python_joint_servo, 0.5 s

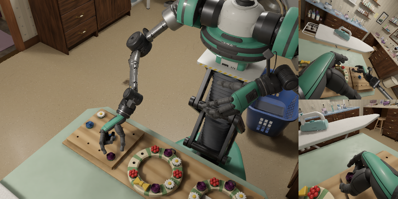R joints 33 43 -46 93 8 -48 112, 617 -215 81, 49 47 -73, 69 -72 0, 33, tips 15 14 124, 16 79 125, 6 44 74, -10 40 65, -22 39 59. L joints 27 45 -10 132 71 -65 77, 432 75 375, -2 -90 -44, -99 -3 12, 96, tips 15 12 123, 21 -106 124, 4 -106 125, -13 -107 122, -28 -104 102. Torso joints 330. Camera 1141 282 1021, -61 -39 -69, -54 84 1
right.servo_j([0.572, 0.743, -0.797, 1.616, 0.145, -0.845, 1.962])
right.gripper.move(0.033)
right.move_thumb(0.015, 0.014, 0.124)
right.move_index(0.016, 0.079, 0.125)
right.move_middle(0.006, 0.044, 0.074)
right.move_ring(-0.010, 0.040, 0.065)
right.move_little(-0.022, 0.039, 0.059)
left.servo_j([0.477, 0.794, -0.175, 2.296, 1.244, -1.138, 1.348])
left.gripper.move(0.096)
left.move_thumb(0.015, 0.012, 0.123)
left.move_index(0.021, -0.106, 0.124)
left.move_middle(0.004, -0.106, 0.125)
left.move_ring(-0.013, -0.107, 0.122)
left.move_little(-0.028, -0.104, 0.102)
torso.move(0.330)

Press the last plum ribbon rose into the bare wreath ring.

right.servo_j([0.550, 0.802, -0.794, 1.600, 0.194, -0.750, 1.932])
right.move_thumb(0.016, 0.013, 0.124)
right.move_index(0.016, 0.080, 0.125)
right.move_little(-0.021, 0.039, 0.059)
left.servo_j([0.480, 0.794, -0.175, 2.296, 1.243, -1.140, 1.350])
